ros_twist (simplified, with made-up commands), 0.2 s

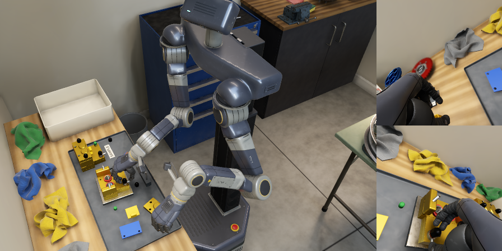R 454 27 84, 0 0 -100, 91 -41 0, 28, tips 14 25 124, 24 68 125, 6 68 125, -10 40 65, -22 40 58. L 425 353 196, 0 0 -100, -98 -17 0, 12, tips 15 -28 124, 15 -66 126, 6 -43 74, -10 -40 66, -22 -39 60. Base. Camera 638 915 1272, -34 -62 -71, -88 48 0

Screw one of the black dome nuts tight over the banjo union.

right_twist: {linear: {x: -0.002, y: -0.007, z: 0.000}, angular: {x: -0.02, y: 0.01, z: 2.17}}
right_gripper: {position: 0.028}
right_thumb: {thumb_x: 0.000, thumb_y: 0.000, thumb_z: 0.000}
right_index: {index_x: 0.000, index_y: 0.000, index_z: 0.000}
right_middle: {middle_x: 0.000, middle_y: 0.000, middle_z: 0.000}
right_ring: {ring_x: 0.000, ring_y: 0.000, ring_z: 0.000}
right_little: {little_x: 0.000, little_y: 0.000, little_z: 0.000}
left_twist: {linear: {x: 0.000, y: 0.000, z: 0.000}, angular: {x: 0.00, y: 0.00, z: 0.00}}
left_gripper: {position: 0.011}
left_thumb: {thumb_x: 0.000, thumb_y: 0.000, thumb_z: 0.000}
left_index: {index_x: 0.000, index_y: 0.000, index_z: 0.000}
left_middle: {middle_x: 0.000, middle_y: 0.000, middle_z: 0.000}
left_ring: {ring_x: 0.000, ring_y: 0.000, ring_z: 0.000}
left_little: {little_x: 0.000, little_y: 0.000, little_z: 0.000}
cmd_vel: {linear: {x: 0.000, y: 0.000}, angular: {z: 0.00}}
